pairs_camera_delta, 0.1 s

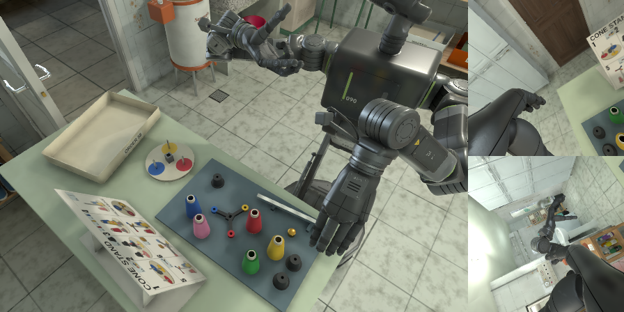R 118 -248 635, 65 -13 -75, 15 99 -4, 96, tips 15 -12 123, 24 105 124, 6 106 125, -10 40 67, -21 39 60. L 189 129 612, 2 62 78, 56 -66 51, 96, tips 15 12 123, 21 -106 124, 4 -106 125, -13 -107 122, -28 -104 102. Camera 941, -1 -62 -78

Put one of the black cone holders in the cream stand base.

R: position x=-61 y=-5 z=-21 rotation rx=+4.9 ry=+25.3 rz=-21.6 thumb thumb_x=+0 thumb_y=+0 thumb_z=+0 index index_x=+0 index_y=+0 index_z=+0 ring ring_x=+0 ring_y=-1 ring_z=+0 little little_x=+0 little_y=+0 little_z=+0 | L: position x=+0 y=+0 z=+0
